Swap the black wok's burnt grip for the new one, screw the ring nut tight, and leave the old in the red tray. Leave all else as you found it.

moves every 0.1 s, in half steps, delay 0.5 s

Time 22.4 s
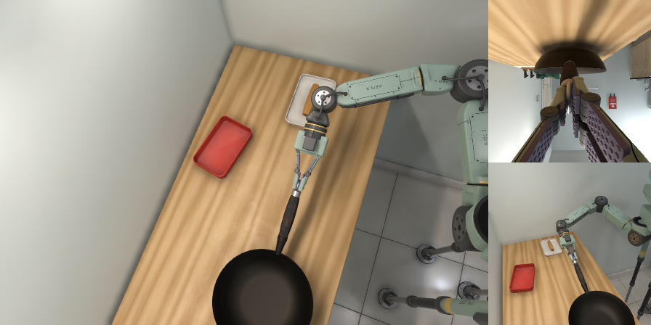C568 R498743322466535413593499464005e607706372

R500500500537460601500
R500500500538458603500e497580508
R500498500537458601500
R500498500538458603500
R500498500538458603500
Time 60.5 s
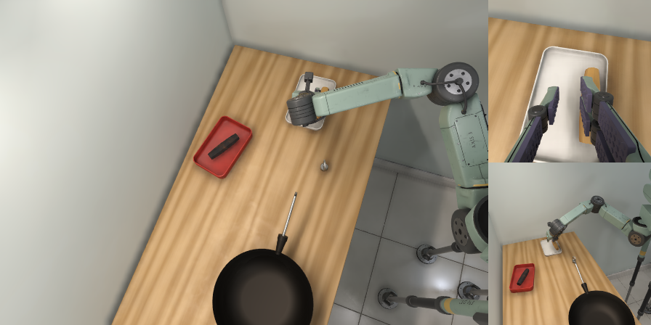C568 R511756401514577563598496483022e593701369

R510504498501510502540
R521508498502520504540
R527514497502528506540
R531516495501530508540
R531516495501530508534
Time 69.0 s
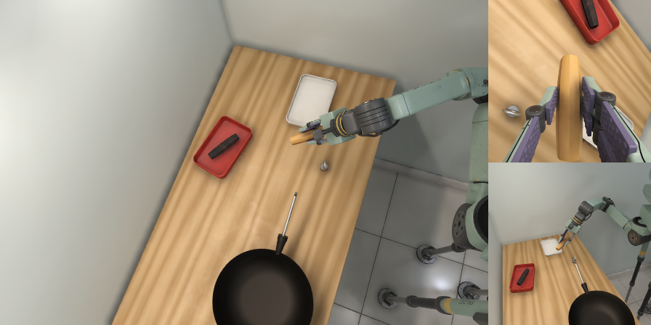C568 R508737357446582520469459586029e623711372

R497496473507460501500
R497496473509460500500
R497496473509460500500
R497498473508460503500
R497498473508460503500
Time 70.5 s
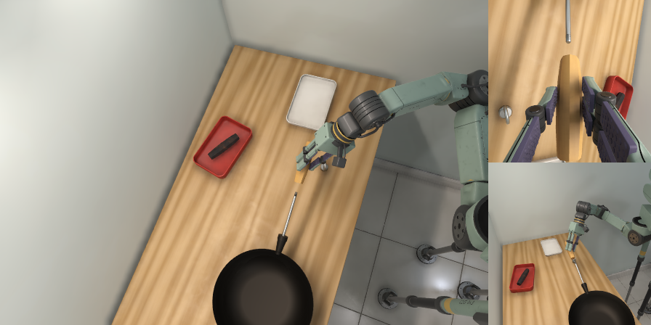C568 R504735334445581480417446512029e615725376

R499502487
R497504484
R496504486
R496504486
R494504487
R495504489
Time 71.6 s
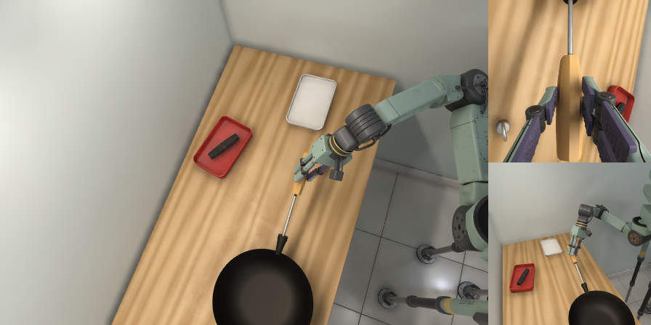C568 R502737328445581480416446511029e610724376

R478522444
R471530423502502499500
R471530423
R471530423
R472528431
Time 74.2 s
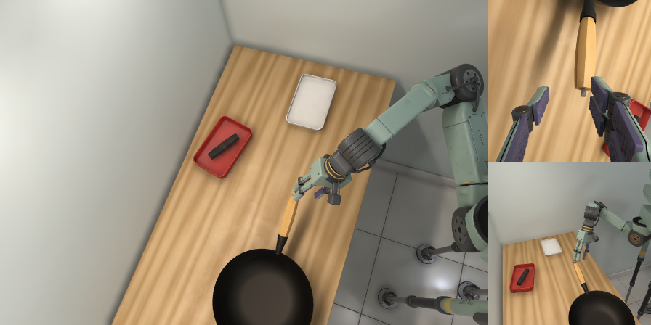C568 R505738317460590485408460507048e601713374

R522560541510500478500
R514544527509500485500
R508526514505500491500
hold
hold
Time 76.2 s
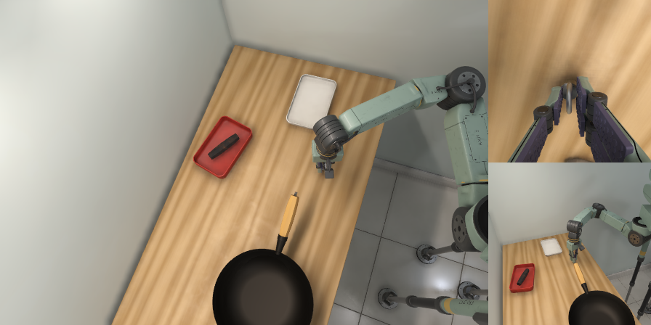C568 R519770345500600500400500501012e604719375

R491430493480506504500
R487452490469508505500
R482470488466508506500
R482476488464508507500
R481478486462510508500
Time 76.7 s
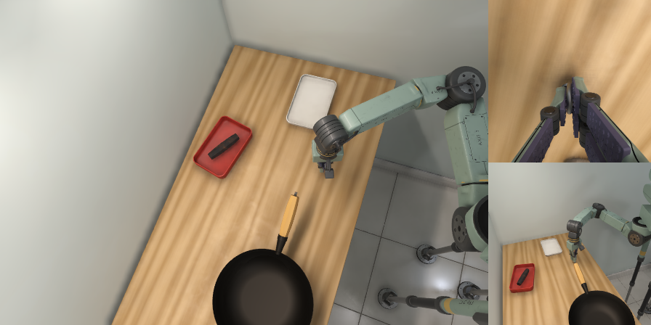C568 R519768345500600499400500501005e604718375

R482480488462510508500
R482480488464510507500
R484478487464510507500
R484478487464510507500
R483478490464508507500
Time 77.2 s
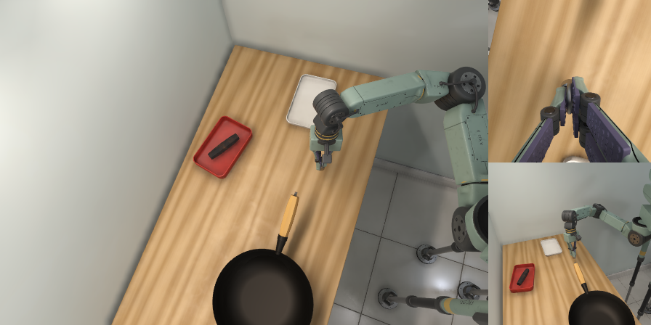C568 R516756343495598479400497507005e604721375

R483478490464508507500
R482478488464510507500
R482478488462510508500
R483478490462510508500
R483478490464508507500
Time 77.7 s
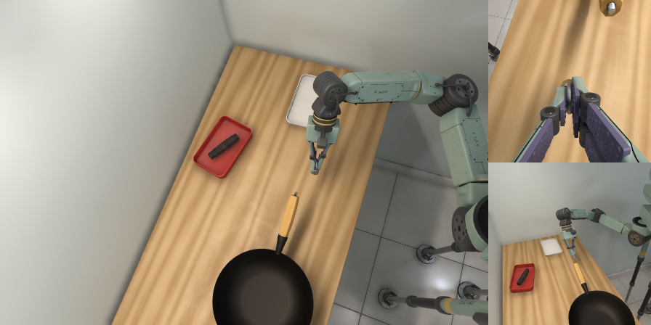C568 R511750339485583446402494518005e605731376

R482476488464510507500
R481478486464510507500
R481484482468508507500
R482496473480504504500
R484506463490502502500
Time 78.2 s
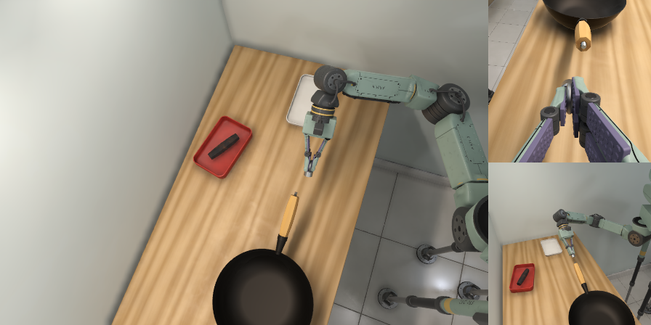C568 R506744337475560424404496528005e604743376

R490508472
hold
hold
R500500500
hold
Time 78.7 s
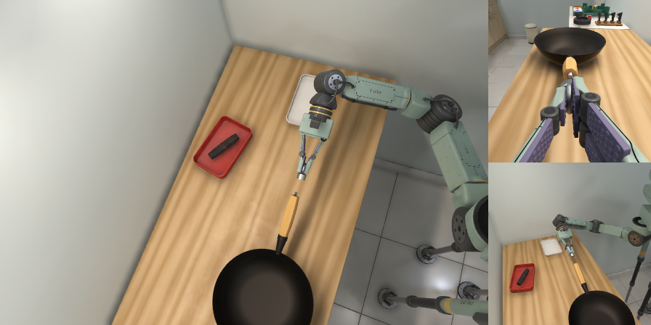C568 R502739333467537413406499535005e604755374

hold
R495504493
R492506486497498499500
R493506483
R494506485
R494506487
R494504487
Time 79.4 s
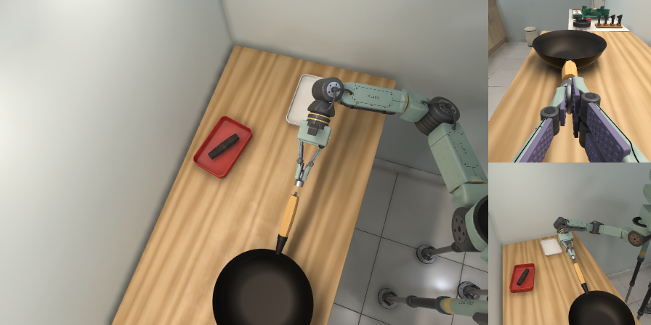C568 R500741329466535412407500536005e603756374

R496504491
R499502492
R499502494
R498502496
hold
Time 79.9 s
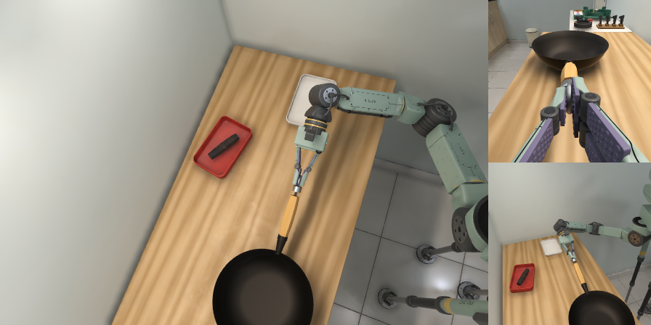C568 R498742325467534412406500535005e601758373

R499500498
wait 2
R499500498485516461500e512472508
R499500498469532420500
R501500497463540399500
R501500497462540397500
R499500498461540395500e519426509
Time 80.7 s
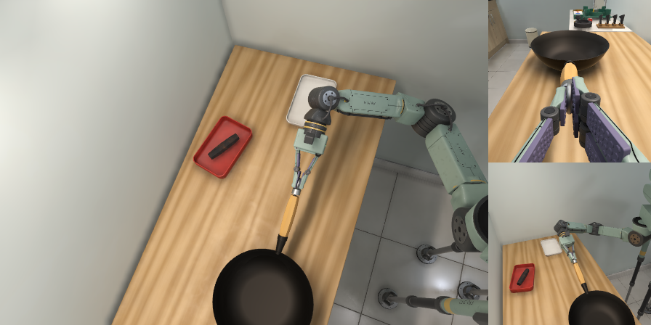C568 R498743323467534412406500535005e601758373

R499500498462540397500
R498500496461542395500
R498500496462540397500
R498498496462540397500e507410495
R499498498461540395500
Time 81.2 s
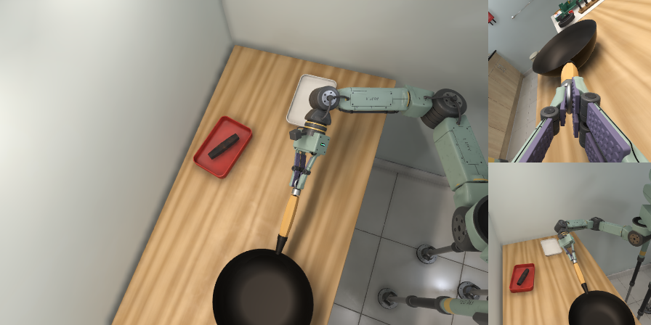C568 R498743323467534412438562547005e605747376

R499498498461540395500
R498498496462540397500
R498498496462540397500
R498498496463538400500e490436482
R499498498471532417500e493460488
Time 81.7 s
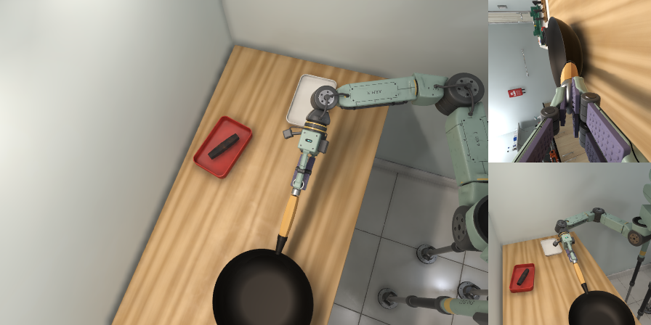C568 R498743323467534412529592524005e609727376

R499500498480522443538e496486495
R499500498496504486500
R499500498513488529500
R500500500526472569500
R500500500533464592500
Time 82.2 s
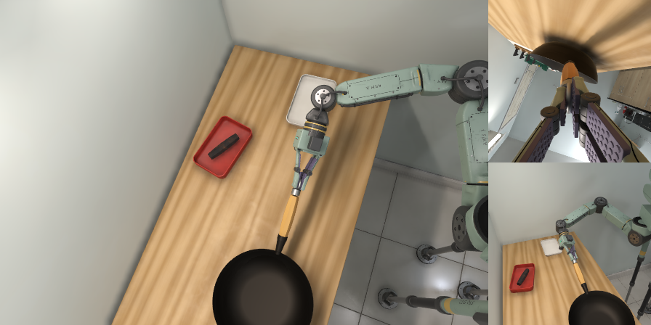C568 R498743323467534412592530477005e607707372

R500500500538460603500
R501500502539460605500
R500500500538460603500
R500500500537458601500
R500500500537458601500
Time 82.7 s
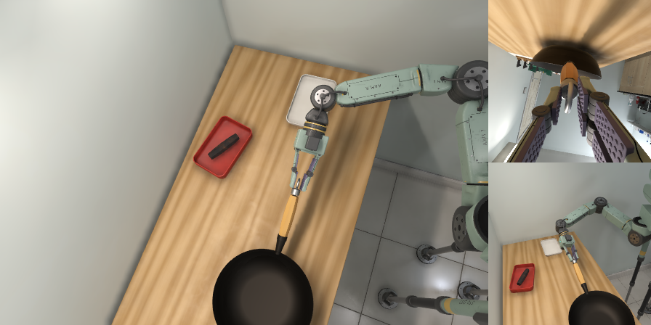C568 R498743323467535412593530477024e607711373

R501500502537460601500
R501500502539460605500e487572495
R500500500537460601484
R499500498537460601500
R500502500538460603460
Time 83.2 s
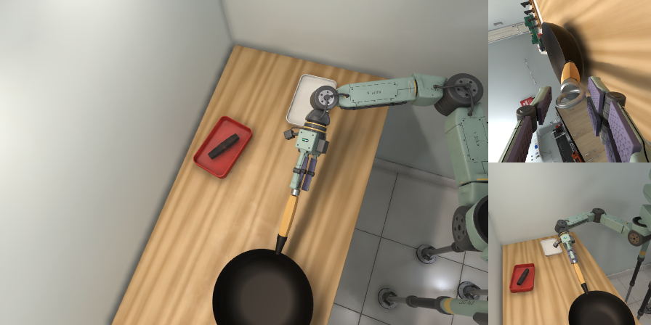C568 R498743323467534412539590520044e608732376

R500500500538460603460
R500500500535462596500e478548485
R499500498524476561500
R500500500510490524500
hold
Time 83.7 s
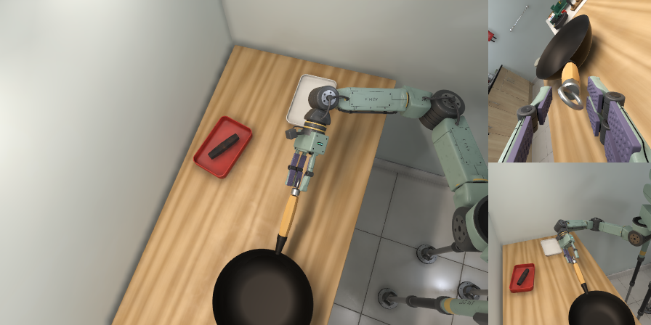C568 R498743323467534412439563548040e603751375

hold
R500500500484516459500
R500500500469532418500
R502500499463540399500
R502500499462540397500
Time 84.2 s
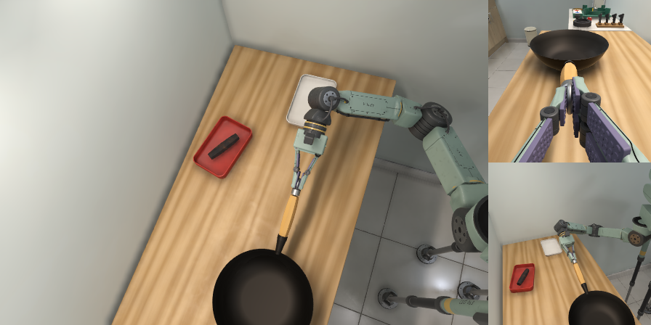C568 R498743323467535412406500535005e599761372

R500500500461542395500
R500498500462540397500e520426511
R500498500461542395500
R500498500463540399500
R500498500463540399500
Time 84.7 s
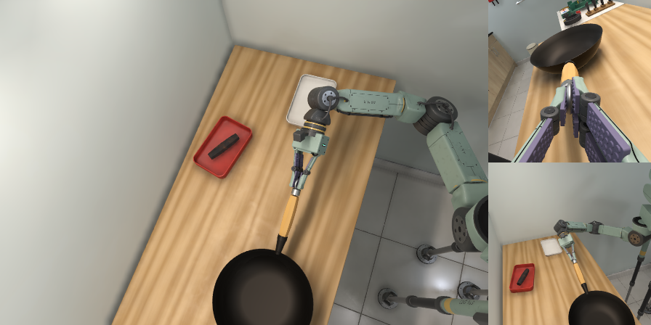C568 R498743323467534412424546546005e602754374

R500500500462540397500
R500498500462540397500
R500498500463540399500e504416489
R500498500462540397500
R500500500463540399500
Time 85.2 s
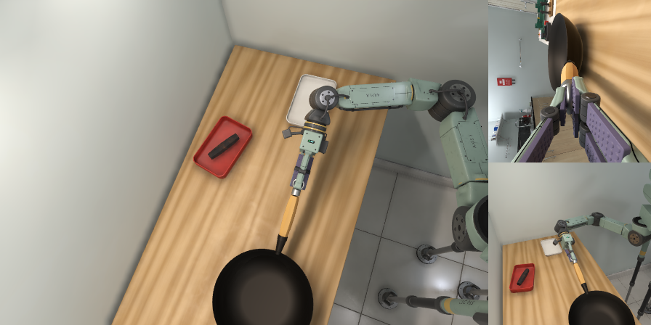C568 R498743323467534412511594532005e607736376

R500498500470534415500
R500498500479522442538
R500498500496504486500
R500500500513488529500
R500502500526474569500
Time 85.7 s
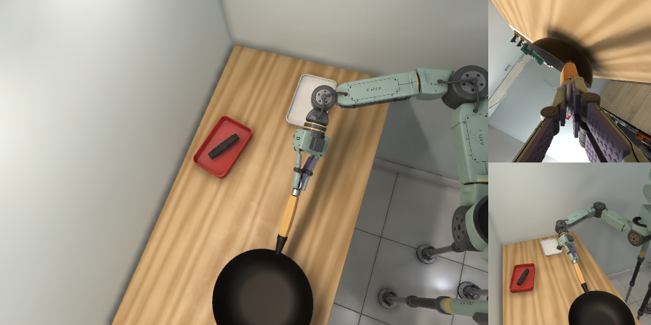C568 R498743323467534412582557491005e608716375

R500502500533464592500
R500500500538460603500e506574515
R500500500538460603500
R502500499539460605500
R500500500537460601500
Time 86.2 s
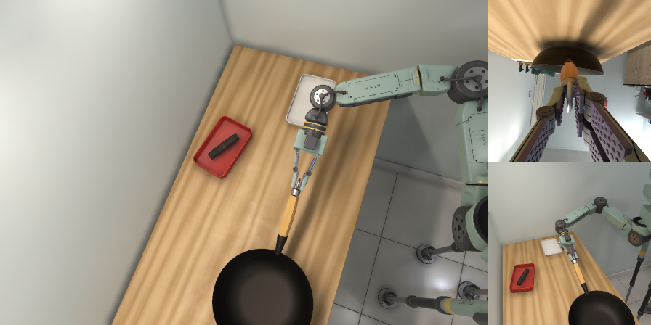C568 R498743323467535412594516471016e607709373

R500500500540460603500
R500500500540460603500
R500500500537460601500
R500500500537460601484e483566492
R499500498538460603500
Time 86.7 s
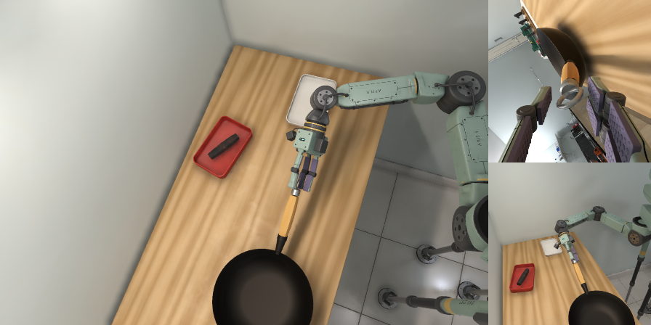C568 R498743323467534412557582511044e608729376

R500500500537460601460
R499500498537458601463
R500500500536462593500
R500500500523476564500
R500500500509490526500
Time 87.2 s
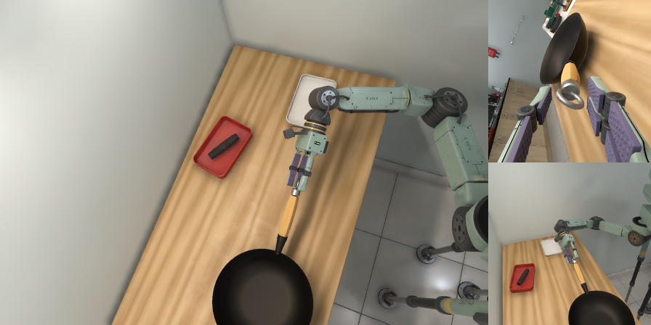C568 R498743323467534412454575547043e604748375

hold
hold
R500500500484516459500
R500500500469532418500e522450516
R502500499463540399500
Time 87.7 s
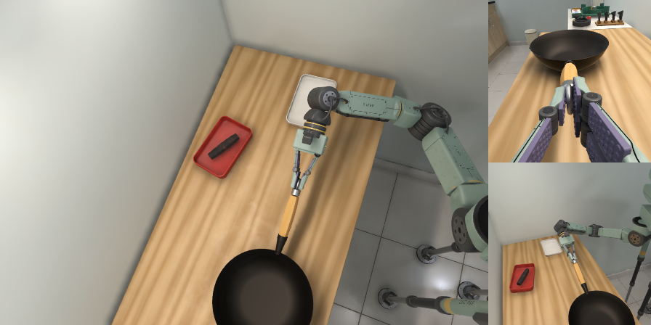C568 R498743323467534412407502536006e599762372

R502500499462540397500
R500500500462540397500
R500500500461540395500
R500500500461540395500
R500500500462540397500e513420505
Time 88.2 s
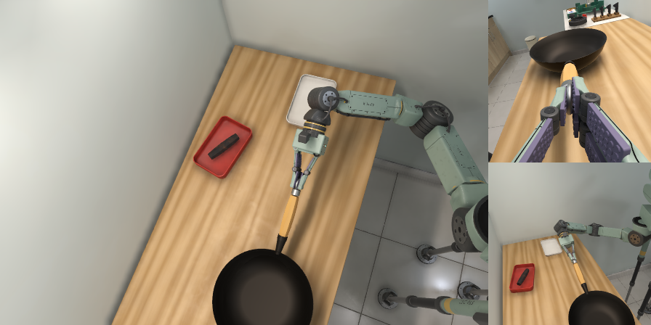C568 R498743323467534412414529543005e601758373

R500498500463540399500
R500498500462540397500
R500498500462540397500
R500498500461540395500
R502498499462540397500
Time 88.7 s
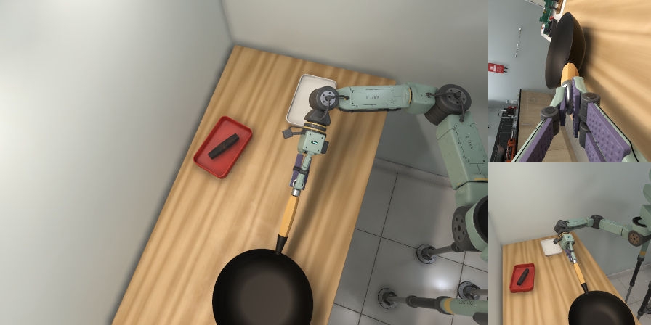C568 R498743323467534412492592538005e606741376

R502498499463538400500
R500498500468532416500e490430482
R500498500478522440538
R500498500495506485500
R500500500512488532500
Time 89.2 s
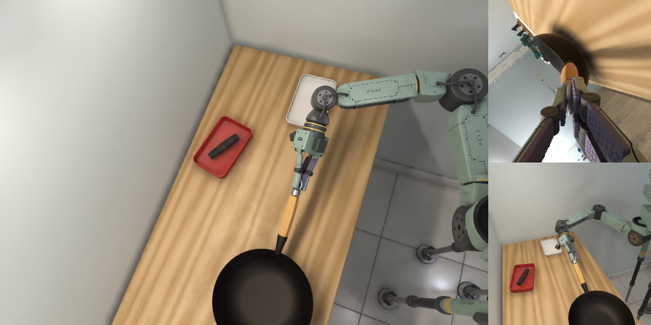C568 R497743323467534412577563496005e608721375

R500502500526472569500
R500502500533464592500
R500500500538460603500
R500500500538460603500
R500500500539460601500
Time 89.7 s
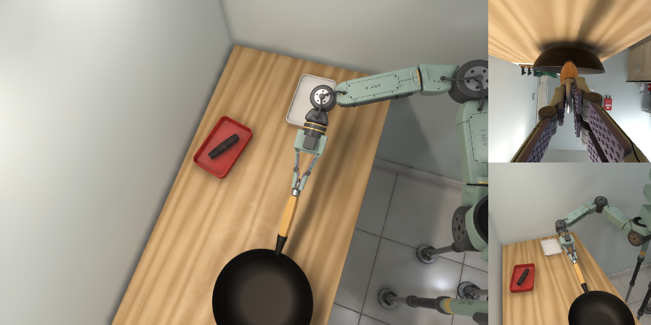C568 R498743323467535412594505467009e607707372

R500500500538460603500
R500500500538460603500e489576500
R500502500538460603500
R500500500539458605500
R499500498538460603484
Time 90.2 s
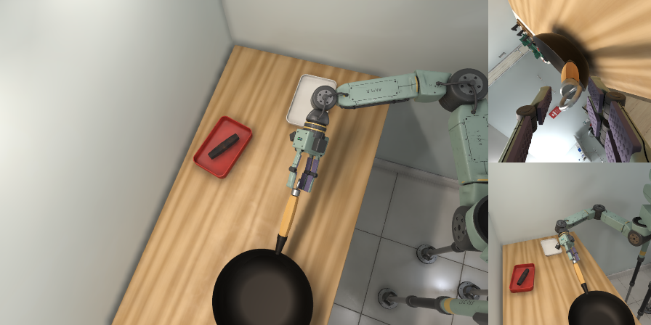C568 R498743323467534412571570501044e608725376

R499500498537460601500e478560490
R502500499538460603460
R500500500540460603462
R500500500538462597500
R499500498523474562500
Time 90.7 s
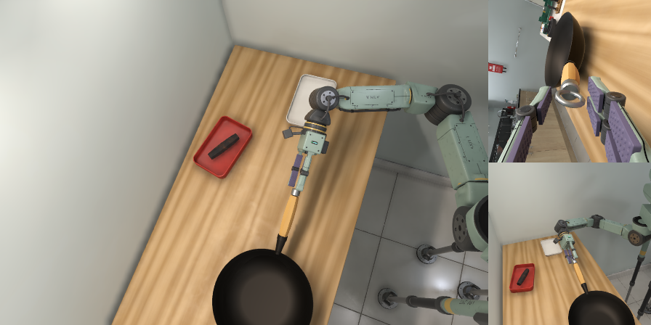C568 R498743323467534412472586544044e605745376

R500500500509490525500
hold
hold
R500500500484516459500
R500500500469532418500
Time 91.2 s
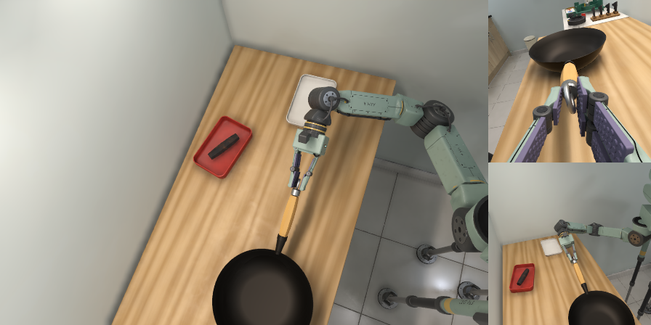C568 R498743323467535412409512539013e599761372

R500500500463540399500e525440517
R500500500463540399500
R500500500462540397500
R500500500462540397500
R500498500463540399500e518424507
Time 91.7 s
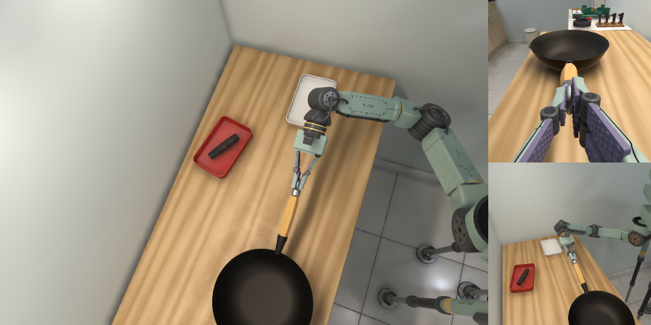C568 R498743323467534412408510539005e599761372

R500498500462540397500
R500498500462540397500
R502500499461540395500
R502498499463540399500
R502498499463540399500e502416490
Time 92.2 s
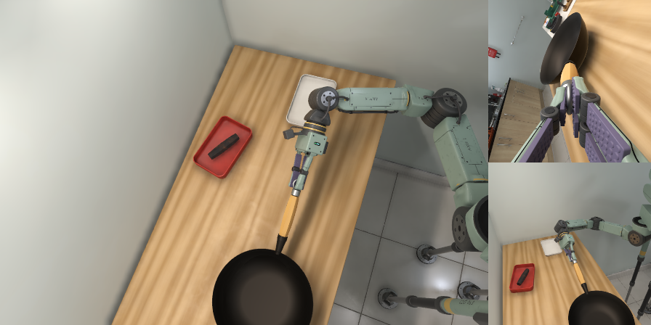C568 R497743323467534412463581545005e605746376

R500498500462540397500
R500498500463538399500
R500498500470532415500
R500500500478524440538
R500500500494506487500
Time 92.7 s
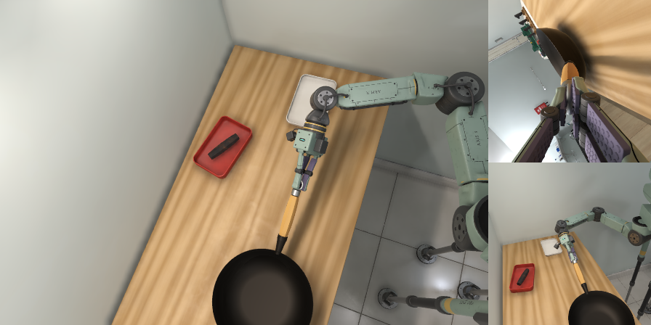C568 R498743323467534412564577506005e608726376

R500498500512488532500
R500500500528472569500
R500500500534464590500e504560514
R500500500538460603500
R500502500539460605500
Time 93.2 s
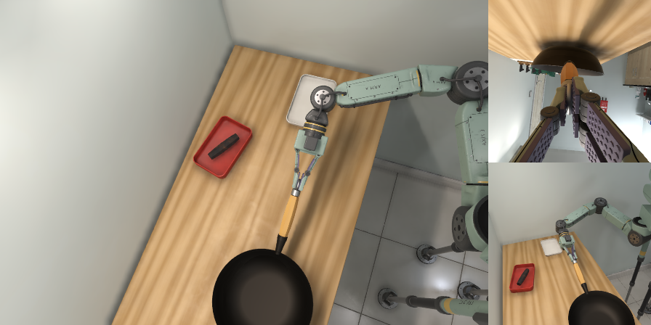C568 R498743323467534412594507467005e607709373

R500502500539460605500
R500500500540460603500
R500500500540458603500
R500500500538458603500
R500500500538460603500
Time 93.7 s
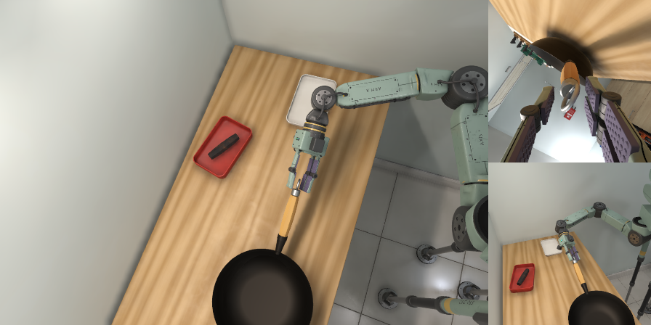C568 R497743323467534412578563495042e608721375

R500500500537460601484e485566491
R500500500538460603500
R499500498538458603460
R499500498538460603463
R500500500537462595500
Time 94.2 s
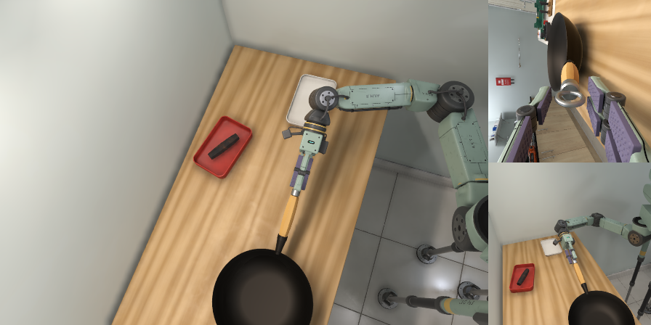C568 R498743323467535412492592539044e606742376

R500500500523474564500
hold
hold
hold
R500500500484516459500
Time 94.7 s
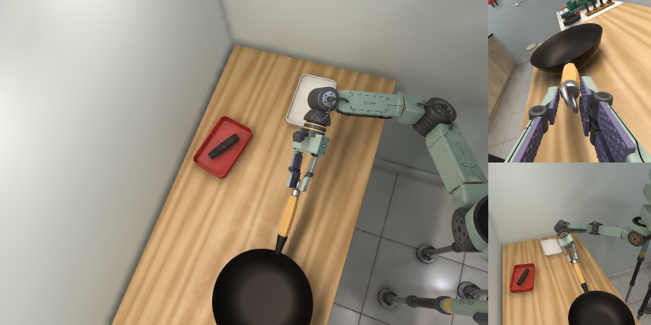C568 R497743323467534412415530544020e600759373

R500500500469532419500e525448517
R500500500463540399500
R500500500462540397500
R500500500462540397500
R502500499463540399500
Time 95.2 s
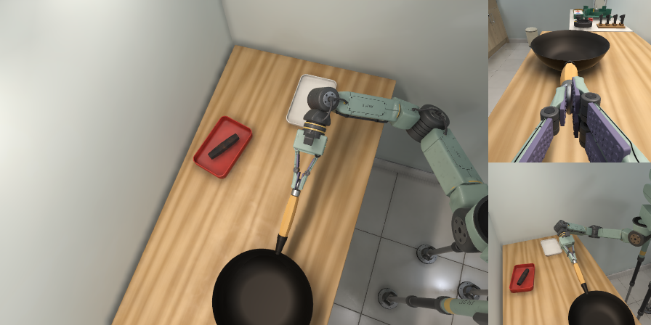C568 R498743323467534412406500535005e598763371

R502500499461540395500
R500498500462540397500
R499498498462540397500
R499498498462540397500
R500500500462540397500
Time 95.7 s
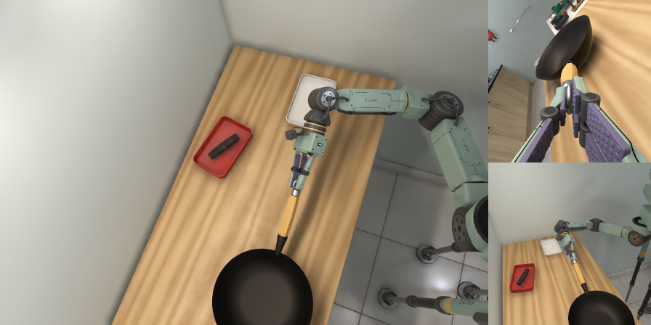C568 R497743323467534412454575546005e604749375

R500500500462538397500e500414491
R500498500462540397500
R501498497463538399500
R499498498470532415500
R500498500479522442538
